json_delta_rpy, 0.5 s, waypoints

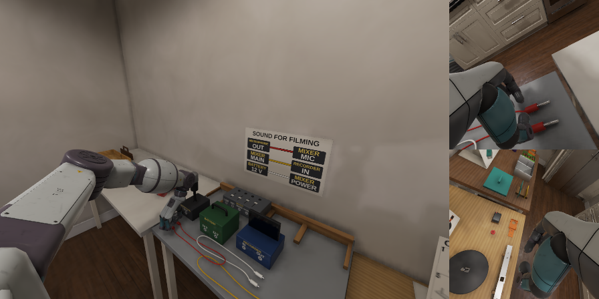R 613 -415 334, 6 25 -97, -24 -94 -25, 10, tips 24 37 133, 26 80 136, 9 54 93. L 579 733 26, 16 3 -99, 98 14 16, 12, tips 24 -36 133, 26 -81 135, 9 -55 93. Base. Head 40 18. Camera 184 60 675, 73 61 -31, 64 -77 0

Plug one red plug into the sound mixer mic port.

{"right": {"position": {"x": 0.6, "y": 0.0, "z": 0.0}, "thumb": {"thumb_x": 0.3, "thumb_y": 0.2, "thumb_z": -0.2}, "index": {"index_x": -0.4, "index_y": 0.2, "index_z": -0.1}, "middle": {"middle_x": 0.0, "middle_y": 0.0, "middle_z": -0.6}}, "left": {"position": {"x": -1.0, "y": 4.4, "z": -18.0}, "rotation": {"roll": 0.1, "pitch": 0.0, "yaw": 0.1}, "thumb": {"thumb_x": -0.1, "thumb_y": -0.3, "thumb_z": 0.1}, "index": {"index_x": 0.0, "index_y": -0.1, "index_z": 0.0}, "middle": {"middle_x": 0.0, "middle_y": -0.1, "middle_z": 0.0}}, "base": {"forward": 0.0, "left": -0.3, "turn_left": 0.0}, "head": {"pan": -0.1, "tilt": 0.0}}
